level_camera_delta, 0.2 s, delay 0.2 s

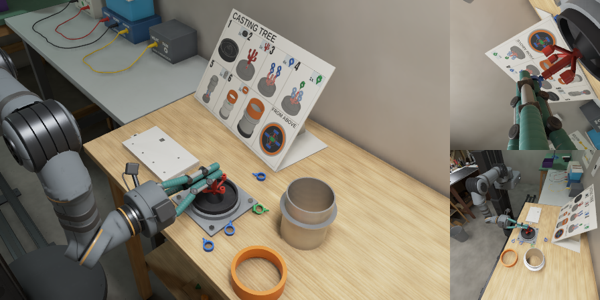R -19 607 622, 76 0 65, 5 100 -6, 4. Base. Camera 1575, 0 66 75, 100 -1 0

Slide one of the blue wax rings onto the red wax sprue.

R501501498500500500515
